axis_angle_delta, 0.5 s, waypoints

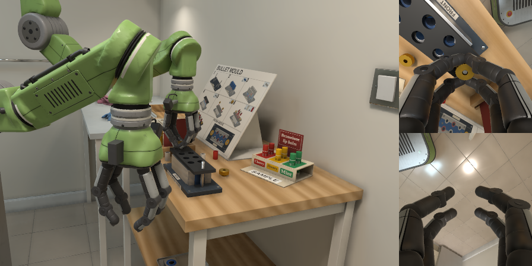R 494 -276 75, 0 0 -100, 98 -21 0, 28, tips 18 -22 147, 18 22 147, -18 22 147, -18 -22 147. L 503 125 77, 0 1 -100, -96 29 0, 0, tips 19 4 146, 18 -7 146, -18 -6 146, -18 5 145. Base. Camera 649 -741 346, -11 96 -26, 99 12 4

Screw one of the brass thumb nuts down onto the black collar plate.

right position: 0.0 0.0 0.0; gripper: 2.8; thumb: 0.0 0.0 0.0; index: 0.0 0.1 0.0; middle: 0.0 0.0 0.0; ring: 0.0 0.0 0.0
left position: 0.0 0.0 0.0; rotation: 0.00 0.00 -1.00 64.0; thumb: -0.1 -1.1 -0.6; index: 0.0 1.9 -0.9; middle: 0.0 1.8 -0.9; ring: 0.0 -1.6 -0.8
base: 0.0 0.0 0.0
